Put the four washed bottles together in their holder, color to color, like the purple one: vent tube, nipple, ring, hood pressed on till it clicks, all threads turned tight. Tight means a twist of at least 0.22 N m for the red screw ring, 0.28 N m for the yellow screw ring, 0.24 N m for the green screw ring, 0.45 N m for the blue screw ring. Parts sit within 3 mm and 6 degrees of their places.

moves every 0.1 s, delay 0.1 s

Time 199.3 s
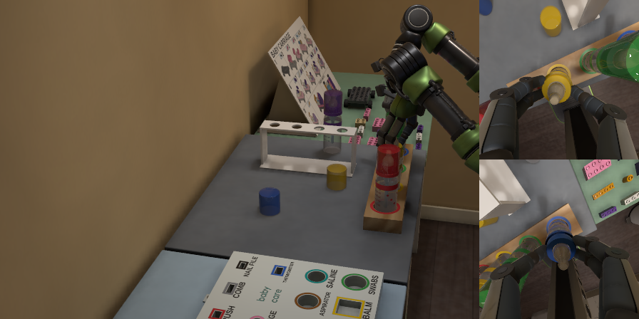C526 R592663647503600500568498573034t500476643i512528646m488527646e668646620 L580662600481597512572505569035t500523643i512472647m488472646e628646522

R501516501498538500500
R501516501497543500500
R502516500497545500500
R502516500497545501500
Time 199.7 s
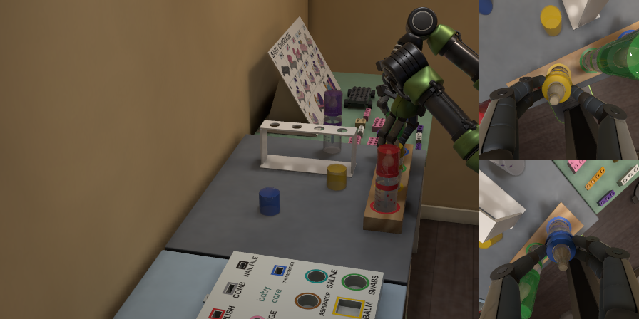C526 R592663647503600500588497548035t500476643i512528645m488528645e672646618 L581662600481597512572505569035t500523643i512472647m488472646e628646522

R502516500497546501500
R501515500497544502500
R501515499497533502500
hold
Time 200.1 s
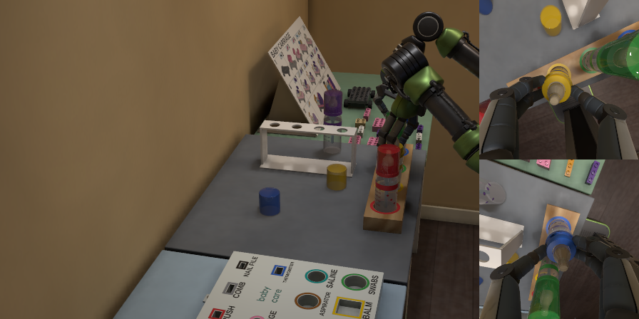C526 R592663648503600497600497502035t500476643i512528645m488528645e677645616 L581662600481597512572505569035t500523643i512472647m488472646e628646522

hold
hold
Lm500530489
hold
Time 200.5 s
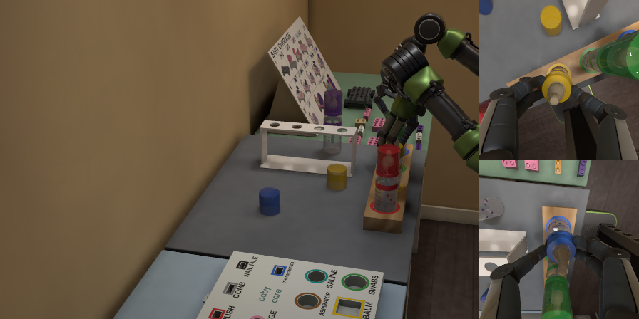C526 R592663648502600496599497487035t500476643i512528645m488528645e678645616 L581662600481597512572505569035t500523643i512472647m488472646e628646522

R500512500
R499506500
R499500500
R499496500
